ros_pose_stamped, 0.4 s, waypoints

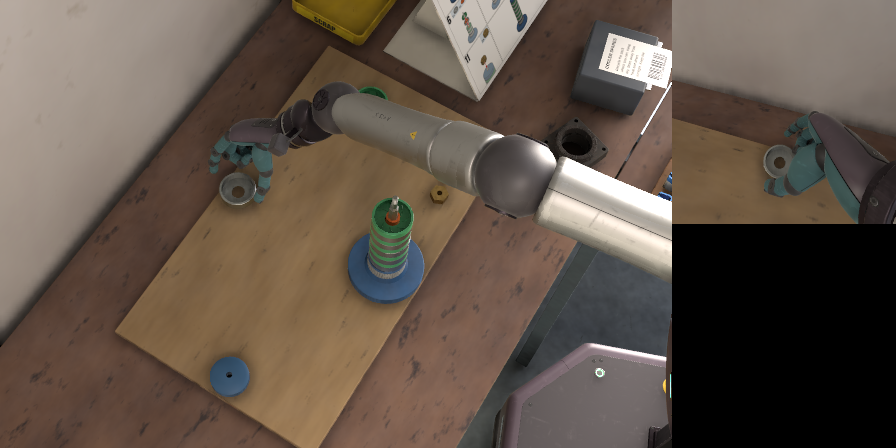R 802 -182 56, 20 46 -87, 92 -40 0, 51, tips 15 2 125, 15 91 126, 7 44 74, -10 40 66, -22 39 59. Camera 515 514 1500, 7 -41 -91, -98 -20 1
pose: {position: {x: 0.8016, y: -0.1819, z: 0.0560}, orientation: {x: -0.808, y: -0.530, z: -0.216, w: 0.142}}
gripper: {position: 0.0508}
thumb: {thumb_x: 0.0153, thumb_y: 0.0017, thumb_z: 0.1245}
index: {index_x: 0.0147, index_y: 0.0914, index_z: 0.1256}
middle: {middle_x: 0.0065, middle_y: 0.0436, middle_z: 0.0738}
ring: {ring_x: -0.0097, ring_y: 0.0402, ring_z: 0.0657}
little: {little_x: -0.0215, little_y: 0.0386, little_z: 0.0590}

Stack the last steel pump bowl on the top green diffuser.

pose: {position: {x: 0.8006, y: -0.1823, z: 0.0338}, orientation: {x: -0.807, y: -0.530, z: -0.216, w: 0.142}}
gripper: {position: 0.0446}
thumb: {thumb_x: 0.0154, thumb_y: 0.0073, thumb_z: 0.1246}
index: {index_x: 0.0152, index_y: 0.0855, index_z: 0.1256}
middle: {middle_x: 0.0065, middle_y: 0.0436, middle_z: 0.0739}
ring: {ring_x: -0.0097, ring_y: 0.0401, ring_z: 0.0657}
little: {little_x: -0.0213, little_y: 0.0386, little_z: 0.0588}
